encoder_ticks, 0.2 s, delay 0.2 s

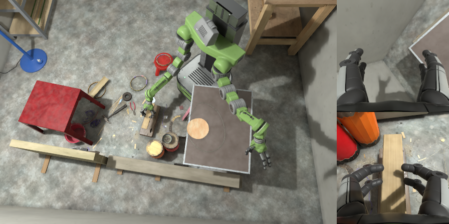R joints -2 4 33 51 42 -62 68, 670 -89 183, 56 36 -74, 54 -84 0, 33, tips 18 -25 130, 18 24 130, -18 31 132, -18 -32 133. L joints 63 91 16 37 53 -133 68, 403 803 803, 33 52 -78, -7 -81 -58, 126, tips 18 74 147, 18 -74 147, -18 -74 147, -18 74 147. Torso joints 107. Camera 861 624 2246, -17 -28 -95, -74 67 -6
2023,2099,2428,2624,2525,1339,2816,33,18,-25,130,18,24,130,-18,31,132,-18,-32,133,2768,3080,2230,2467,2647,536,2818,126,18,74,147,18,-74,147,-18,-74,147,-18,74,147,107

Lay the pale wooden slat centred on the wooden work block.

2022,2126,2382,2591,2525,1395,2771,33,18,-25,130,18,24,130,-18,-2,113,-18,2,113,2768,3080,2230,2468,2647,536,2818,126,18,74,147,18,-74,147,-18,-74,147,-18,74,147,107
